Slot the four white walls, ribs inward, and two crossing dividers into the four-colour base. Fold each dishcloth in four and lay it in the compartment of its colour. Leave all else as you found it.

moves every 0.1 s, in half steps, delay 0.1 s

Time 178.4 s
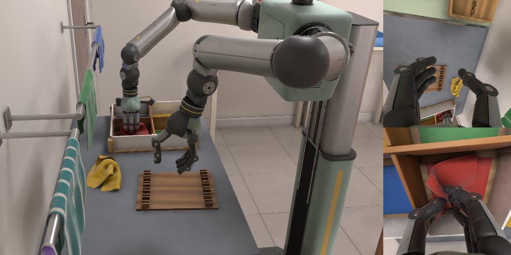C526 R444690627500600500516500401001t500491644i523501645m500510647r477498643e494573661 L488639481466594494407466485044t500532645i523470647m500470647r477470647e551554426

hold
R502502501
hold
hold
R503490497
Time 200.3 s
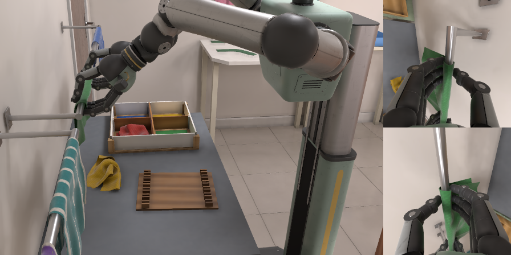C526 R432597520413547486547588507015t500482645i523514647m500515648r477515648e506521591 L438595472425565488436424490014t500518645i523488648m500487648r477488648e546545431

R505494505
R507492504
L507488504
R507492504
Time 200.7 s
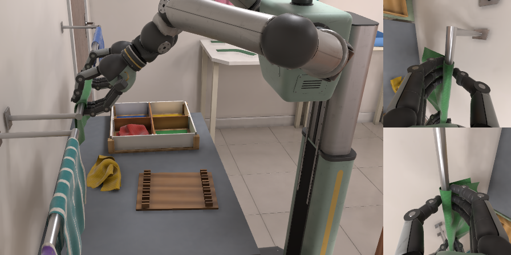C526 R432597520413547486547588507015t500482645i523515648m500515648r477516648e506520591 L438595472425565488436424490014t500518645i523487648m500487648r477488648e547545431

R509492504 L509488504m500508497
R509492504
R512492505 L509486504i500510496
R512490505 L512486505
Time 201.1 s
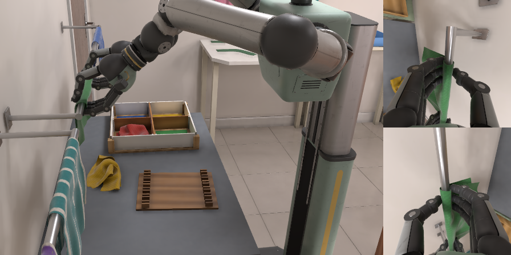C526 R432596520413547486547588507015t500482645i523515648m500515648r477516648e507520591 L438595472425565488436424490014t500518645i523487649m500486648r477487648e547545431

L512486505
R507492504 L512486505
R507494504 L512486505
Rt500505498i500493498m500493498r500495498
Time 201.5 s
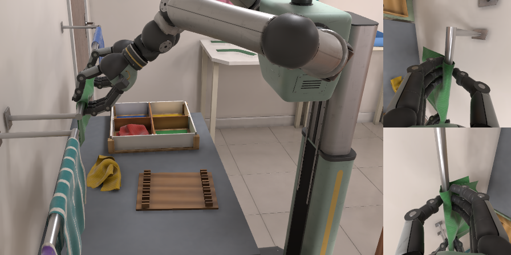C526 R433596520413547486547588507013t500484645i523515648m500515648r477515647e507519591 L439594472425565488436424490015t500518645i523486649m500485648r477486649e547545431

R501498504t500504499r500496499 L505490503
R499500504t500502499i500496499m500496499r500497499 L499496502
Rt500503499 L496500501
R501502504t500503499m500496499 L497500503
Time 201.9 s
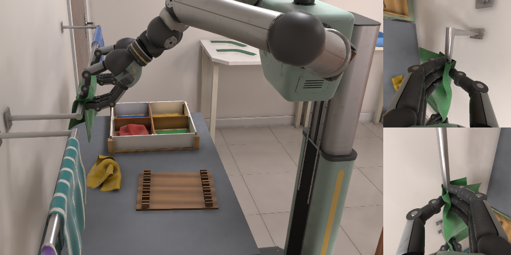C526 R435594520413547486546588507002t500490643i523509646m500509646r477509645e507519591 L441592473424564488437423490004t500511643i523490647m500490647r477491647e548545431

R503498503i500497499r500498500 L499498502e502494501
R505496503t500503499 L500498502
R507496504 L503498503
R509496504 L505498503
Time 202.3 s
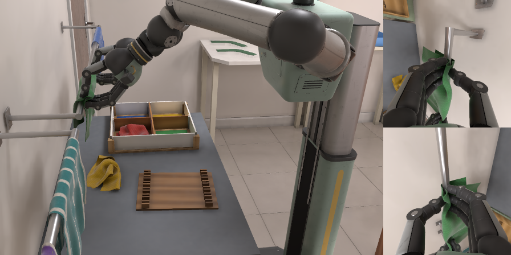C526 R435594520413547486546588507001t500490643i523508645m500509646r477508645e507519591 L442591473424564488437423490003t500511643i523491646m500490646r477492647e549543431

R509496504t500503499i500498500 L507498503t500497499i500504499
R511494502r500499500 L509498502t500497499r500502499
Re505496495 Li500502500m500504499
Rm500495499 Lt500497499
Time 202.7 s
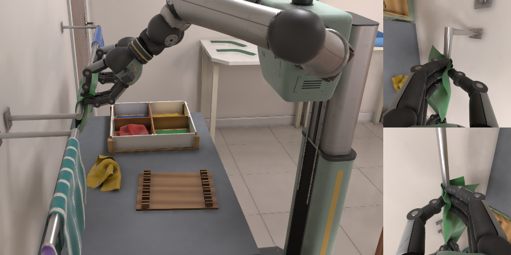C526 R436594521413547486547588507001t500491642i523506645m500509646r477507645e508518592 L442590473424564488437423490001t500510643i523496645m500491646r477495645e549543431

Lr500501500
Rt500503499
R501498504r500499499 L501498504t500496499
Rt500504499 Lr500502500
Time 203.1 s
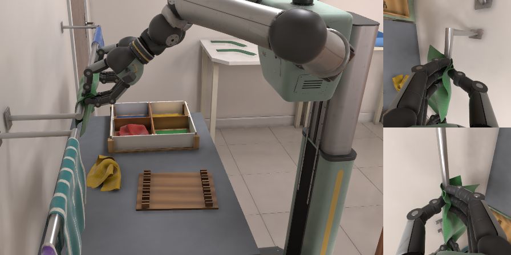C526 R437594521413547486547588507000t500491642i523506645m500509647r477506645e509517591 L442590473424564488436423490001t500510643i523497645m500492646r477496645e549543431

Ri500499500m500495498r500499500 Li500501500
Li500502500
R503496503 L505496503m500505498
R505494503501500498500r500499500 L505494503t500496498i500502499
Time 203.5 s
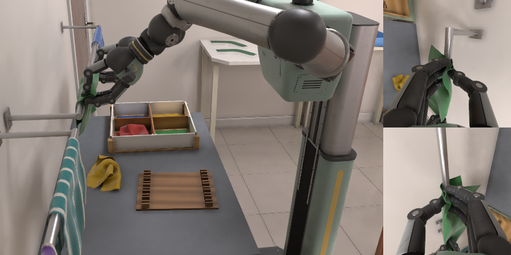C526 R437594521413547486547588507000t500491643i523505645m500509647r477506645e509517591 L442590473424564488436424490001t500510643i523497645m500491647r477497645e549543431

R505490503501500494500i500498500 L505490505500500498500r500501499
R505484503500500492500t500504499 L507486504
R505482505502500489500m500494498 L507484504500500498500
R507480504503500485500i500499499r500499500 L509482504501500496500r500501500
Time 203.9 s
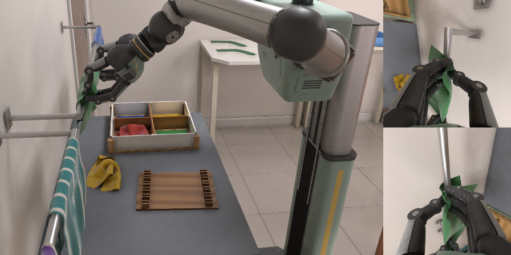C526 R437592521415551486550586508000t500492643i523504646m500509647r477505645e509516593 L443589473425565488436424490000t500509643i523499645m500491647r477498645e549542431

R509476504502500483500i500499499 L511478504501500494500
R509472504502500481500t500504498 L515474503501500494500
R512470505503498479500r500499500 L518474506500500492500
R516472508503498479500 L523476509500500490500e499476513
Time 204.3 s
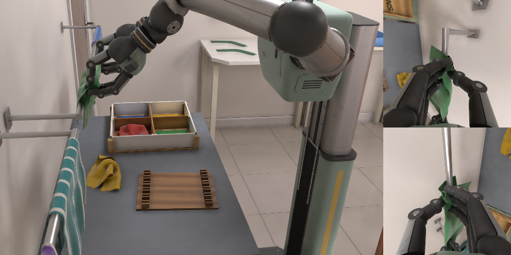C526 R439587521422561488560579509000t500492643i523504645m500509647r477505645e510514597 L445585473428568489433427489000t500509643i523499645m500491647r477498645e550540432

R523474511503500479500 L528478514501500487500e504466516
R533480517503502479500t500504499 L530484515501500487500e508462517
R540486519503500479500 L535488516501500485500e508462517
R542490521504500481500 L540490519502500483500e509462519
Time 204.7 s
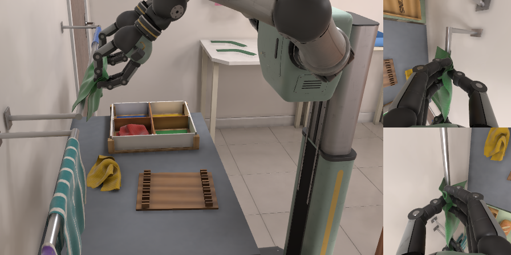C526 R444583523433573489573568511000t500492643i523504645m500510647r477504645e511511600 L451581476434574490427433489000t500509643i523499645m500491647r477498645e551533434

R542496523502500483500i500499500m500493498 L542494523502498483500e509462520
R541504527502500483500t500504498m500492497 L541502525502500483500t500496499e507466521
R538512528502500483500r500499499 L537510526502500483500e502474516
R533520525503502485500 L533520525503500485500e493486514
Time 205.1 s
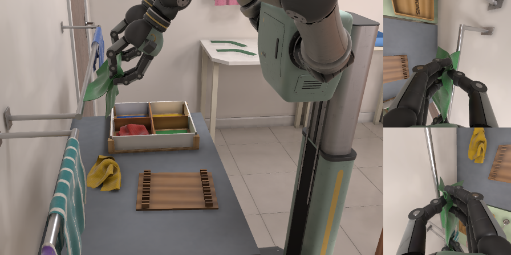C526 R453582528444582491581557513000t500492643i523503645m500510648r477504645e512510605 L459581480443582491419442488000t500509643i523499645m500491647r477498645e554525438

R526530523501502487500 L524530525501502487500m500506498
R522536522502502489500 L518536523502502489500t500496498
R515538521500502492500 L513540520502502491500
R511542520501502494500 L511542520501502494500
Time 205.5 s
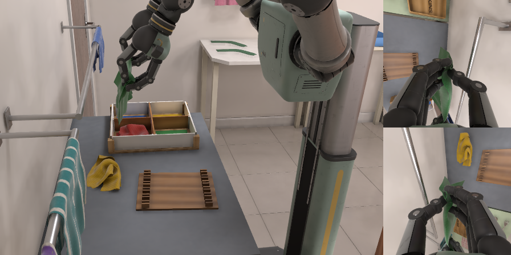C526 R458589533452587493586549513000t500492643i523503645m500510648r477503644e509511609 L465587485451587493414451487000t500509643i523499645m500491647r477498645e552524440

R511544520501502496500e485514506 L509542520501502494500
R509542519501502496500e487512505 L507540519
R506540517501500496500 L506542517499502496500
R508542517501500496500 L506542517501502496500
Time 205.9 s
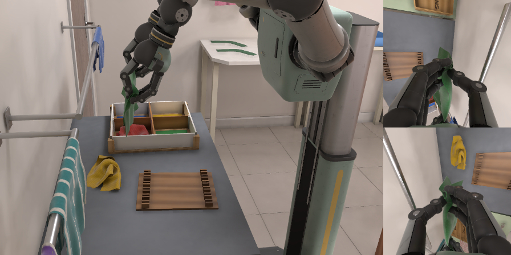C526 R460598536455589494588545512000t500492643i523503645m500510648r477503644e506514611 L466597489455589494412455488000t500509643i523499645m500491647r477498645e548526441

R509544519499502496500 L504544518501502496500
R507544519499502496500 L504544518
R507542519499502496500 L504542518500502498500e480510509
R508542517501502496500 L506542517501502496500e480508511
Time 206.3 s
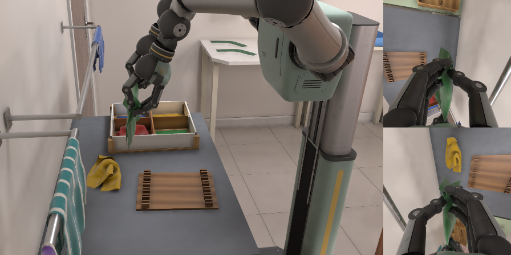C526 R461608540458591495590542511000t500492643i523503645m500510648r477503644e502518613 L466607492458591494410457489000t500509643i523499645m500491647r477498645e543529442

R508542517501502496500 L506540517501502496500
R508544517499502496500 L506544517501502496500
R507544519499502496500 L507544519501502496500
R507542519501502496500 L505544519
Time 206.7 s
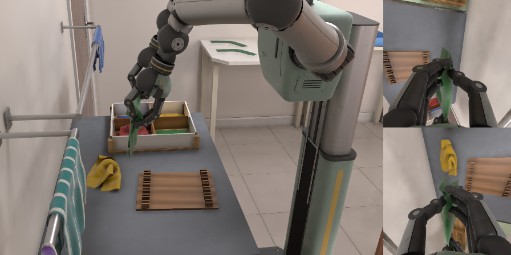C526 R463618543461592495591539510000t500492643i523503645m500510648r477503644e499523614 L467617495461592496409461491000t500509643i523499645m500491647r477498645e539532443

R509542519 L504542518499502496500
R508544517499500496500e488520503 L506542517499502496500
R506542517499502496500 L506542517501502496500
R506540517501502496500 L506542517
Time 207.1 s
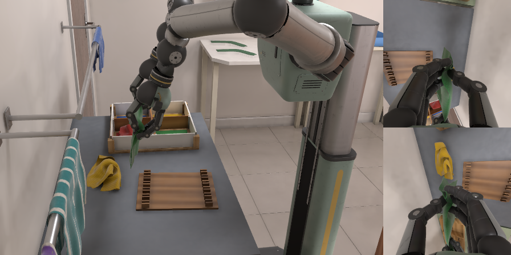C526 R464627546463593496592537509000t500492643i523503645m500510648r477503644e496527615 L467626498463593496407463492000t500509643i523499645m500491647r477498645e533536446

R508542517501502496500 L504542516501502496500
R508542517499502496500 L506542517e476516518
R507544519499502496500 L504542518499502496500
R507542519501502496500 L506542517499502496500
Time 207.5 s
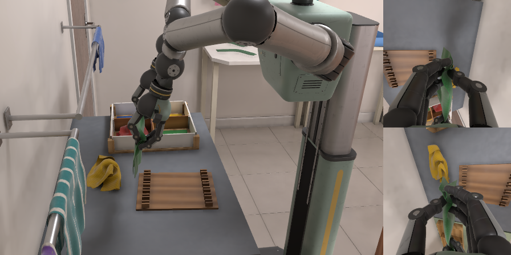C526 R465637549466594497594534508000t500492643i523503645m500510648r477503644e493533616 L468636502467594497406466492000t500509643i523499645m500491647r477498645e529540448

R506540517 L506542517501500498500
R508542515499500496500 L506542517501502498500
R508542517499502496500 L506542515501502496500
R508544517501502496500 L504542518501502496500
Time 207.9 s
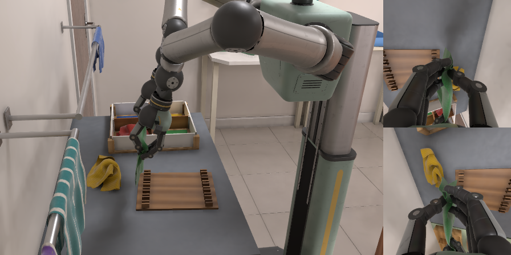C526 R466647553469595498595531507000t500492643i523503645m500510648r477503644e490539617 L469646505469595497405469493000t500509643i523499645m500491647r477498645e524545451

R506542517501502496500 L504540518
R506536515 L505536513500502498500
R507528511500500498500e494516501 L505530511499500496500
R507524511e496514499 L504524509
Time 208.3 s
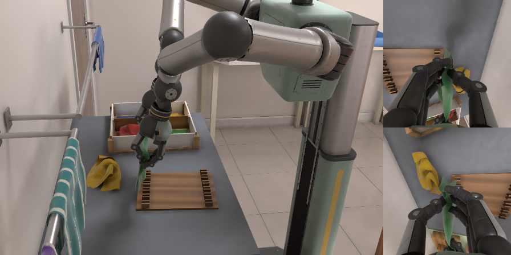C526 R467657557472596498596528506000t500492643i523503645m500510648r477503644e488545618 L469656509472596498404472495000t500509643i523499645m500491647r477498645e520550454

R504518509500502498500e496514501 L504520509501502498500
R504514507 L504514507
R503508503 L503506503
L502502501
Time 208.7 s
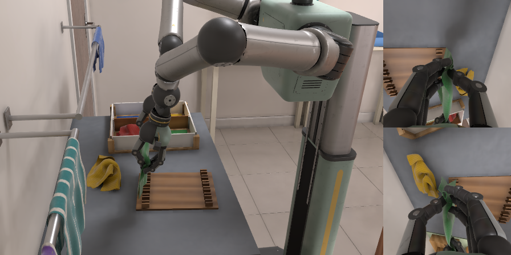C526 R468661558474596499596526505000t500492643i523503645m500510648r477503644e487547618 L469661510474597499404474495000t500509643i523499645m500491647r477498645e518553455

hold
hold
hold
hold
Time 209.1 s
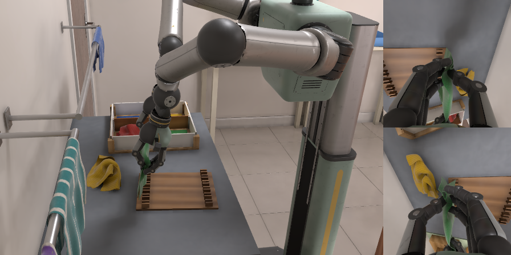C526 R468662558474596499596526505000t500492643i523503645m500510648r477503644e487547618 L470662511474597499404474495000t500509643i523499645m500491647r477498645e517554456

hold
R502498500 L502498500
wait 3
R504502501 L502502501
R506506501 L504504501
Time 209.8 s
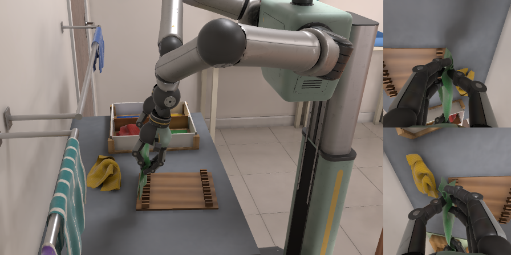C526 R468662558474596499596526505000t500492643i523503645m500510648r477503644e487547618 L470661510474597499404474495000t500509643i523499645m500491647r477498645e518554455

R506510501 L509508502
R509512502 L511512502
R511514502 L511514502e494508508
R513518501 L511516502e494506508
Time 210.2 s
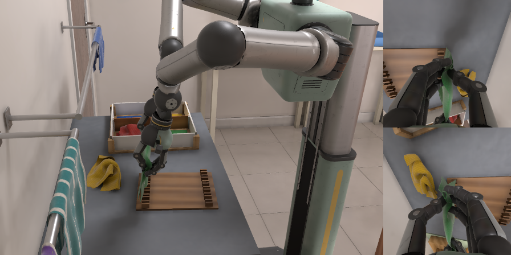C526 R469664558474596499596526505000t500492643i523503645m500510648r477503644e486549617 L471663510474597499404474495000t500509643i523499645m500491647r477498645e517555455

R515520503 L513518501
R515520503 L515520501
R515518501 L517518502499500502500
R516518500500500502500 L517516502
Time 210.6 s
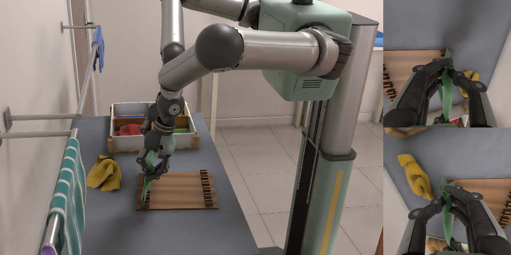C526 R471669558474596499596526505000t500492643i523503645m500510648r477503644e486552616 L473668511474597499404474495000t500509643i523499645m500491647r477498645e517557456

R517516502 L517516502500500502500
R517516504499500504500 L519516502501500504500
R519516504499500504500 L521516501
R521516501 L519516502499500504500e501526494
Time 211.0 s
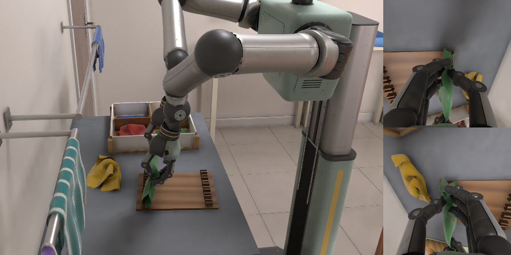C526 R475673558472596498596528505000t500492643i523503645m500510648r477503644e485555615 L476672511472596499404472495000t500509643i523499645m500491647r477498645e516560455

R519516502501500504500 L517516502e504532489
R517516502499500504500 L519516502501500504500e504532489
R516516500499500504500 L519514502501500504500
R519516502 L519514502499500504500
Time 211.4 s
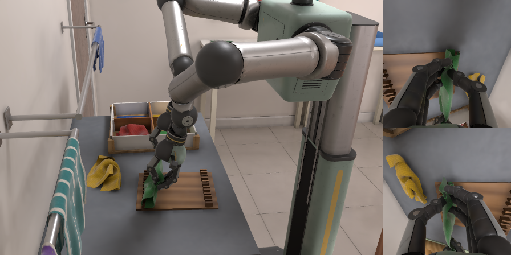C526 R478676559470595499595530505000t500492643i523503645m500510648r477503644e485558612 L479676511470595498405470495000t500509643i523499645m500491647r477498645e517565453

R521516503501500504500 L519516502499500504500
R519514502499500504500 L519516504501500504500
R519516502499500504500 L521514501501500504500
R519514502499500504500 L519514502499500504500
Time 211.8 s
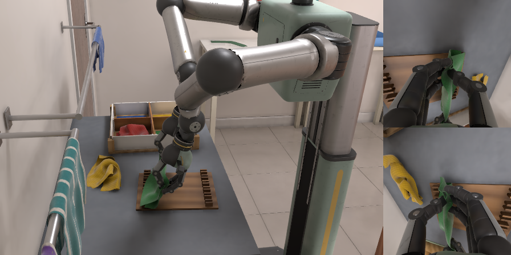C526 R482680559467594498594533505000t500492643i523503645m500510648r477503644e485561609 L483679511467594498406467495000t500509643i523499645m500491647r477498645e517569452

R521514501499500506500 L519514502499500504500
R521514503e499524488 L521512503499500504500e505526495
R521514503501500504500e499530494 L523512503499500506500e509536486
R521512501499500506500e499532494 L521514503e508532492
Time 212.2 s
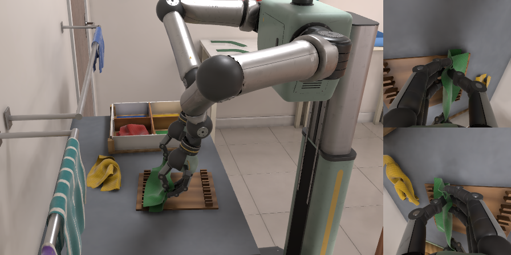C526 R486684559463593498593537505000t500492643i523503645m500510648r477503644e485565606 L488683511464593498407463496000t500509643i523499645m500491647r477498645e518573452

R521514501499500506500 L521514501501500504500
R521514503 L521512503499500506500
R521514503501500504500 L521512503499500506500
R521514503499500506500 L521512503499500504500
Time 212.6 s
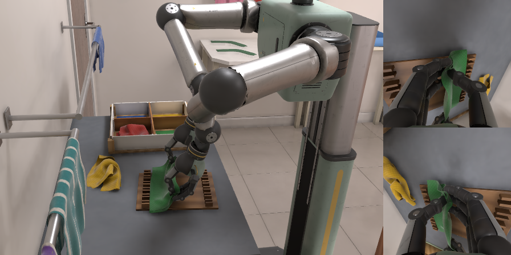C526 R490687559460592498592540505000t500492643i523503645m500510648r477503644e485571604 L491686511460592498408460495000t500509643i523499645m500491647r477498645e519578450

R521514503499500506500 L521512501499500504500
R521512503501500504500 L521512503501500504500e511526487
R521512501501500504500 L521514503501500506500e520536487
R521512501499500506500 L521512501499500506500e516532488
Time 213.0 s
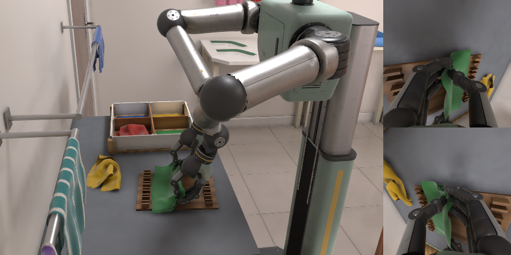C526 R495690560457590498590543505000t500492643i523503645m500510648r477503644e486575599 L496690512457590498410457495000t500509643i523499645m500491647r477498645e520583450

R519512502 L519510502499500504500e511524493
R515510503499500504500 L515508503499500504500e503514497
R511506504 L511506504
R509504502 L509504502500500502500
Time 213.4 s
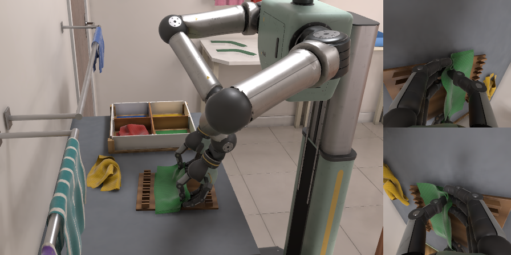C526 R498693559454589497588546505000t500492643i523503645m500510648r477503644e487579594 L500692512454588497412453496000t500509643i523499645m500491647r477498645e523588448

hold
hold
R502498501
hold
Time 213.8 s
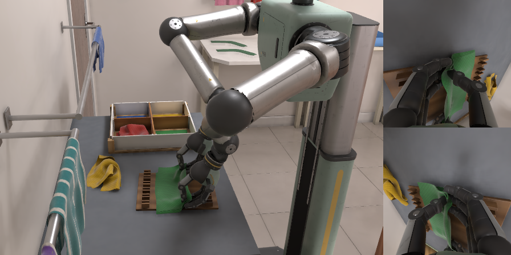C526 R499694560453588497588547505000t500492643i523503645m500510648r477503644e488580593 L500693512453588497412453496000t500509643i523499645m500491647r477498645e523589448

hold
R503498503t500499500i500504500m500497498r500504501 L503498503t500501500i500495501m500502499r500496501
R505498503t500491501i500512501m500506499r500512502 L505496503t500508501i500486502m500493499r500487501
R505496503t500485502i500518501m500512499r500517502 L505496503t500514502i500481502m500488500r500481502
R506496501t500485502m500513500r500515501 L504496501t500513502i500483501m500487500r500484501
Rt500490501m500508500 L505496503
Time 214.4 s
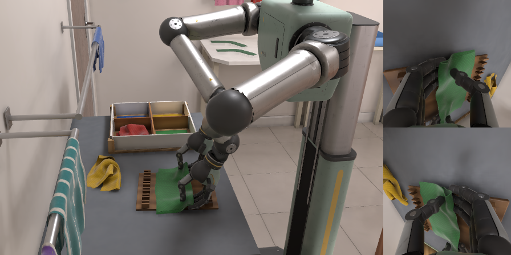C526 R499693560453588497588547505015t500483644i523516646m500516646r477516646e488580593 L501693512453588498412453495016t500517644i523485646m500484646r477485647e523589448

R505498503 L505496503m500496500
R505496503t500498500 L504496501
R507496503 L504496501t500501500
hold
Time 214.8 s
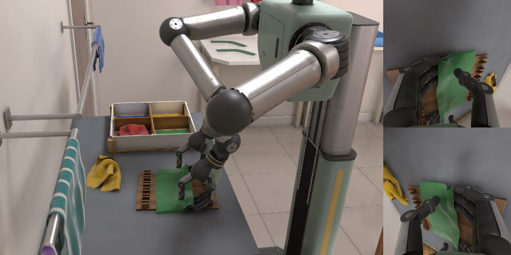C526 R500693560453588497588547505027t500476645i523522646m500522647r477522646e488580592 L502692512453588498412453496027t500523645i523478646m500478646r477479647e523589448

R504498501 L505496503
R504496501 L505496503
R507494503 L505496503
R507490503 L507490503
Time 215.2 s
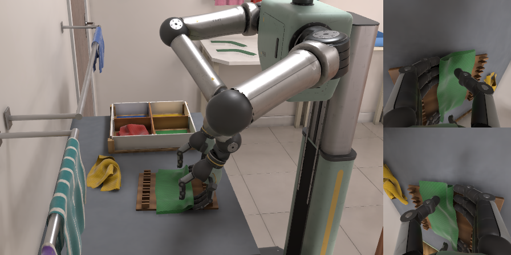C526 R501693560453588497588547505028t500476645i523522646m500522647r477522646e488580592 L502692512453588497412453495028t500523645i523478646m500478646r477478647e523589448

R507484503 L509484502500500498500
R511476502501500498500 L511474502
R515470503501502496500 L513468501499500496500
R515464501499504496500e500458490 L513460501
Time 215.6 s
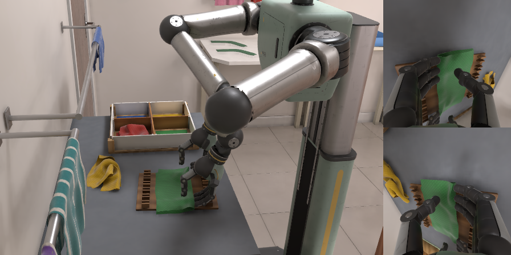C526 R502690560454589497589546505028t500476645i523522646m500522647r477522646e488578591 L504689512454589498412453495028t500523645i523478646m500478646r477478647e523588448

R514462497497506497500t500498500i500502500m500502500r500502500e505446478 L511454495499498496500t500502500i500499500m500498500r500498500
R507472488497514495500t500495500i500506500m500506500r500505500e505460485 L505456486t500505500i500495500m500495500r500495500
R502484481496522493500t500492500i500508500m500508500r500508500e500484500 L497462478t500508500i500492500m500492500r500492500
R496492476494524493500r500506500 L490464474500498500500t500511500i500489500m500490500r500489500
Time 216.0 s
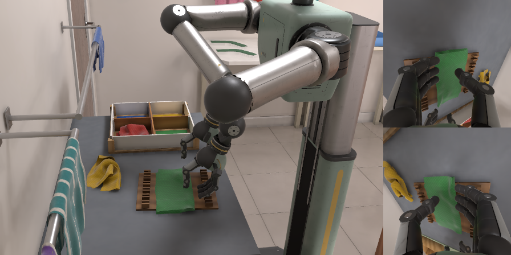C526 R504682558458591499590542497033t500474645i523525646m500525647r477525646e489569588 L506679510456590497410456495033t500526645i523475647m500475646r477475647e522581447

R494496475494526493500 L489462472t500512500i500489500m500489500r500488500
R494494475494528493500 L489460470500498498500t500513500i500488500m500488500r500488500
R495492472492530494500 L486458468t500513500i500488500m500488500r500488500
R494494475492530494500 L489462470500498500500t500513500i500488500m500488500r500488500
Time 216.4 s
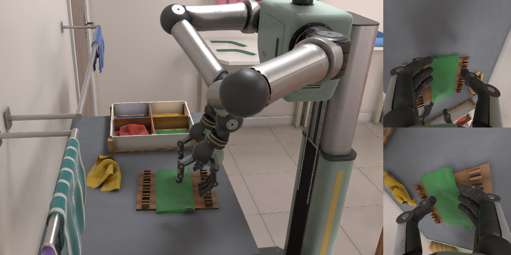C526 R503681552463593504590537476044t500468645i523530646m500530647r477530646e489569588 L503670502457590497410457493059t500539645i523462647m500462647r477462647e529574439

R494494475494528493500e504488491 L489462470t500513500i500488500m500488500r500488500
R494494475494528493500e508476482 L487462470500498500500t500513500i500488500m500488500r500488500
R494494473492528494500e505486488 L489462470t500512500i500489500m500489500r500489500
R496494474492526494500 L489462472498498500500m500492500
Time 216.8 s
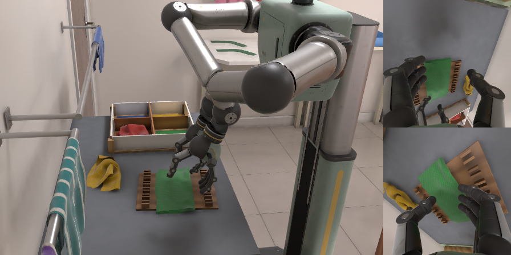C526 R502680546469595507584531455044t500468645i523530646m500530647r477530646e490567586 L500662495457590497410457492087t500553646i523448647m500448647r477448647e539568431

R494494475492528494500 L487462470
R492494475492530492500 L487460470500498500500
R494494475494530491500 L488460468500496500500
R494494475494528493500 L488460468e539480482
